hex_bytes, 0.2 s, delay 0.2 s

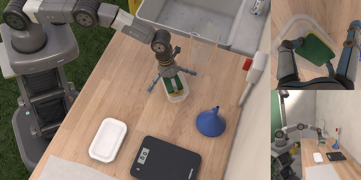R 189 1184 831, 29 95 -12, 22 -19 -96, 77, tips 0 -46 123, 95 0 110, 0 45 124, -95 0 110. Camera 1224, 3 83 56, 100 -3 0

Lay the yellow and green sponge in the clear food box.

7FC7FB81F8008008005CE80079480380080080080087B8067F18007F4
